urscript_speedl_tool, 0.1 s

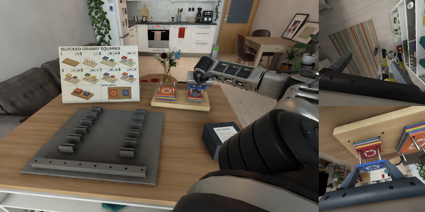R 191 337 677, 12 71 69, -99 0 17, 75. L -397 207 -204, 0 100 0, 60 0 80, 110. Base. Head -53 34. Camera 447, 0 56 83, 100 0 0

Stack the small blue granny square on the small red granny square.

speedl(in_tool([0.026, 0.006, 0.024, 0.00, 0.00, 0.00]), a=5) # right
rq_move(104) # right
speedl(in_tool([0.000, 0.000, 0.000, 0.00, 0.00, 0.00]), a=5) # left
rq_move(0) # left
set_base([0.000, 0.000, 0.00])
set_head([0.00, 0.00])
